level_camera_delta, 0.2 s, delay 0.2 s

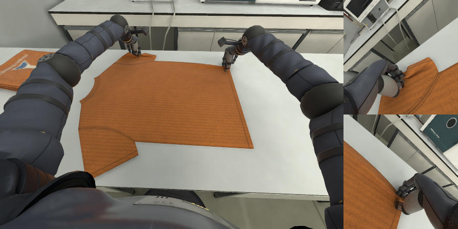R 283 420 603, 1 100 0, 3 0 100, 15, tips 15 29 125, 21 57 126, 4 61 125, -12 62 122, -28 69 110. L -197 421 710, 0 100 1, -3 1 -100, 0, tips 17 -48 118, 21 -60 124, 4 -58 124, -12 -58 122, -28 -60 110. Base. Head 12 55. Camera 436, 0 82 57, 100 0 0

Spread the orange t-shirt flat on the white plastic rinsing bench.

R500506495499500500485t500508500i500491500m500492500r500491500l500491500 L499507494499500500500t501482490i499520493m501509497r500504500l501504500 B500500500
